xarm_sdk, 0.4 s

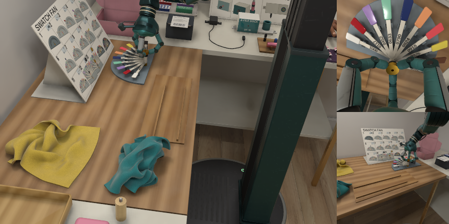R 409 -151 55, 0 0 -100, -15 -99 0, 23, tips 0 -20 136, 16 10 135, -17 10 136. Base. Camera 196 1151 766, 6 -80 -60, -99 -13 7
arm.set_servo_cartesian([409.0, -151.3, 55.1, 179.9, 0.2, -8.8])
arm.set_gripper_position(131)
arm.move_thumb(0.0, -20.4, 135.5)
arm.move_index(16.5, 9.5, 135.4)
arm.move_middle(-16.9, 9.8, 135.7)
base.move(0.0, 0.0, 0.0)

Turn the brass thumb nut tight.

arm.set_servo_cartesian([408.4, -150.3, 55.2, 179.7, 0.0, -59.7])
arm.set_gripper_position(41)
arm.move_thumb(0.0, -17.1, 133.5)
arm.move_index(11.3, 6.4, 132.1)
arm.move_middle(-10.7, 5.6, 131.5)
